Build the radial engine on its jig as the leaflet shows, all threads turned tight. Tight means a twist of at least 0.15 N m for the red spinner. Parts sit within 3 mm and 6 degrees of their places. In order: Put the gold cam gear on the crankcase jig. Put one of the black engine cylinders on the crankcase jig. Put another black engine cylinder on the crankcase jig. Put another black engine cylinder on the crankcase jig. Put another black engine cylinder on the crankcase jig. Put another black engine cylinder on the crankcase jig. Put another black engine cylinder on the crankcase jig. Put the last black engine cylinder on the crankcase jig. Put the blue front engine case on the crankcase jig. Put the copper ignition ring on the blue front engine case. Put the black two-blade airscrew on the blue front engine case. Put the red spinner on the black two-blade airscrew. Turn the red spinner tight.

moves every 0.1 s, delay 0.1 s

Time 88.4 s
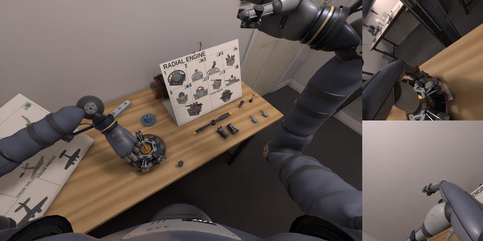C554 R525525332401495488488495599096t515488623i524605624m506606625r490540570l479539562e576608294 L453636305512599511434500575029t515475624i524432625m506431626r490459566l478461560e378589267 E500554

R505513505498504496500t500512501i500485501m500488500
R510525511495507492500t500511501i500486501m500488500
R514536516493510488500t500513500i500489500m500488500
R517543519492512485500t500512500i500489500m500488500
R518547521491514484500t500513500i500489500m500488500
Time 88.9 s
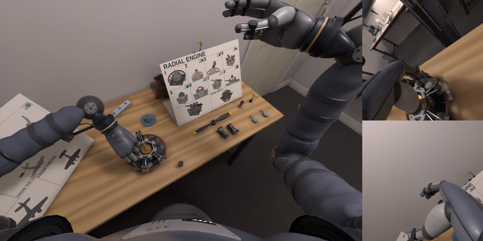C554 R530538338400509500501504600073t515502624i524588626m506592625r490540567l479539560e585611288 L453636305512599511434500575029t515475624i524432625m506431626r490459566l478461560e378589267 E500554

R517548521491514484500t500513500i500489500m500488500e517505482
R517548519491514483500t500512500i500488500m500488500e514505483
R517549516491514483500t500510500i500495500m501489500
R517550513492514483500t500503500i500495500m501495500
R517551509492514483500t500502500m500496500
